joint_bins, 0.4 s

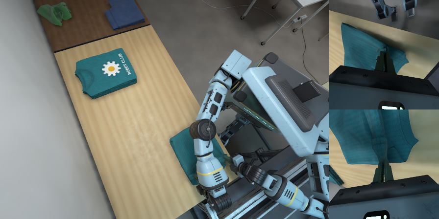R joints 116 -6 -101 51 93 -106 82, 544 -33 82, -20 -39 -90, 39 81 -43, 5. L joints 115 40 -100 125 96 -60 57, 349 59 81, -19 -39 -90, 38 82 -43, 4. Torso joints 399. Base. Camera 665 -307 1005, -33 -11 -94, -60 79 12

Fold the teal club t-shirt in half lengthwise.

118 113 123 100 122 129 116 0 112 139 128 121 131 141 102 0 128 128 128 128
